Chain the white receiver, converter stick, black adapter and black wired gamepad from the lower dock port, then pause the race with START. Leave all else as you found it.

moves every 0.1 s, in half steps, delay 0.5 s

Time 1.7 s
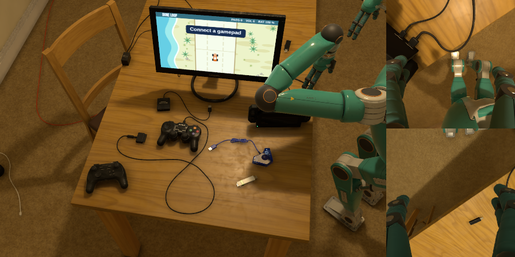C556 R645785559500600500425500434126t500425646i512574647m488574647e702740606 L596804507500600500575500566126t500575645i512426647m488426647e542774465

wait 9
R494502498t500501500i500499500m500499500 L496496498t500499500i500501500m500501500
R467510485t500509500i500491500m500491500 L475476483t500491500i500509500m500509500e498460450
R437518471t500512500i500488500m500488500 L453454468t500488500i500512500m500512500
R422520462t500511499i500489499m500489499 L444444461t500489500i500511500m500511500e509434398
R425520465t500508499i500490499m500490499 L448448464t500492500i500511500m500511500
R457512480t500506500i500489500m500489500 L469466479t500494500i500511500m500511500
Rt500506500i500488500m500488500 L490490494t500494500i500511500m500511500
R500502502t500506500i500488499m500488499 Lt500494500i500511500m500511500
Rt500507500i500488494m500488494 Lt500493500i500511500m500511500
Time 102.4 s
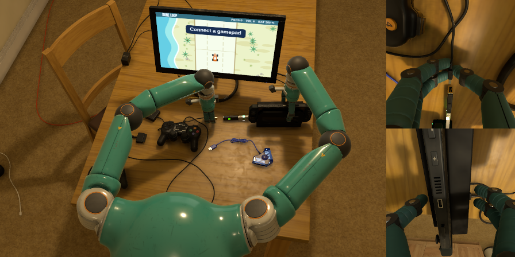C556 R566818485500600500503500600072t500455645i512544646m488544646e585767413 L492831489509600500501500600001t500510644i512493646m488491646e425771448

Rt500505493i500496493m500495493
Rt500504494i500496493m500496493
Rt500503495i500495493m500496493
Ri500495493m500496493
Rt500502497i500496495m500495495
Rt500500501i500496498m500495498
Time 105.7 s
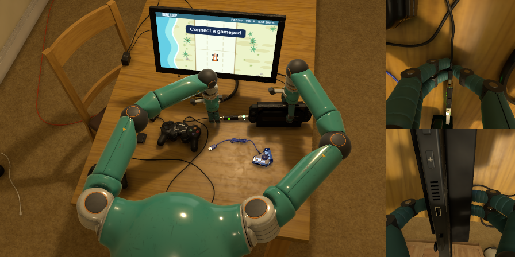C556 R566820485500600501503499600048t500465634i512530630m488530630e585768412 L497833490512599499503501600001t500510644i512493646m488491646e430772447

Rt500514496 Lt500473483i500521488m500524487
Lt500472482i500522487m500525487
L502496500
L500492502i500522488
L500492502
L500494500500500498500t500474485i500520489m500523488
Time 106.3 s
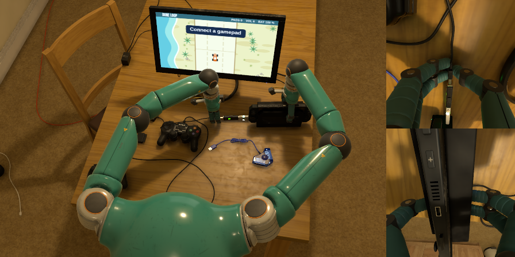C556 R566820485500600501503499600048t500465634i512530630m488530630e585768412 L497833490512599499502501600001t500510644i512493646m488491646e431772447

L500496500500500496500t500481490i500516492m500519491
L502500500500500494500
L502504500500500492500
L504504500500500490500
L504506500499500488500t500479488i500518491m500521490
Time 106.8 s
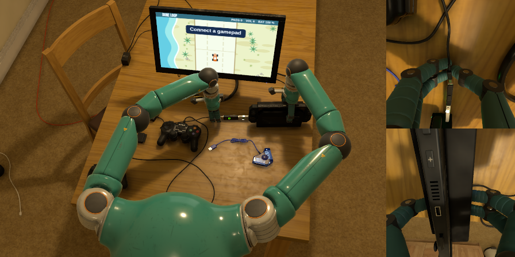C556 R566820485500600501503499600048t500465634i512530630m488530630e585768412 L497831490512599499503501600000t500508643i512493646m488491646e431772447

L506510498499500486500t500476486i500520489m500523488
Lt500474484i500522488m500525487
hold
hold
L504502500500506496500
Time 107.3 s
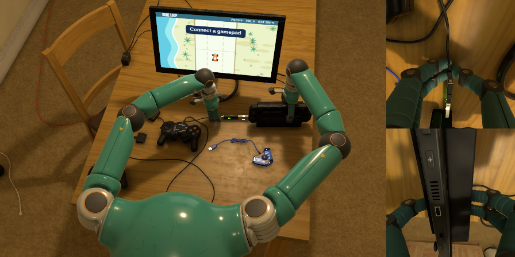C556 R566820485500600500503500600048t500465634i512530630m488530630e585768412 L498832490519598500502500600000t500508643i512493646m488491646e427773448

L504500500500512494500
L504500500500516492500
L504500500500518490500
L504500500500514490500
L506500500498510494500
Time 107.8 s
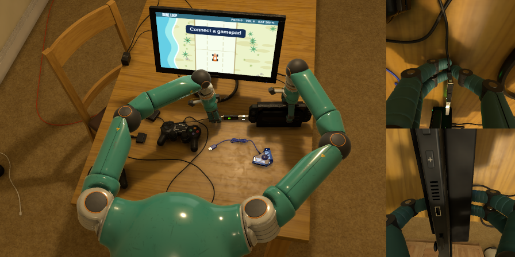C556 R566820485500600500503500600048t500465634i512530630m488530630e585768412 L498832490524597499503500600000t500508643i512493646m488491646e423774448

L508502498
L510502498
hold
hold
R498502500 L510502496502498494500
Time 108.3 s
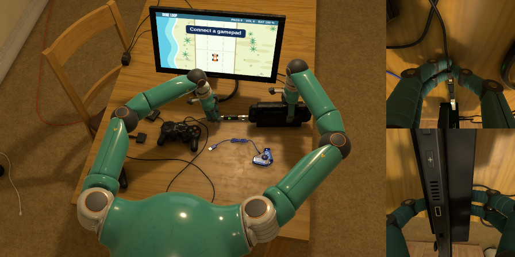C556 R566820485500600500503500600048t500465634i512530630m488530630e585768412 L498832491531595496516499599000t500507643i512493646m488490646e420776449

R496502500 L514502495504498492500
L514502495
R494502502 L516502495500500496500
R492502502 L520502495
R490502502 L522502495
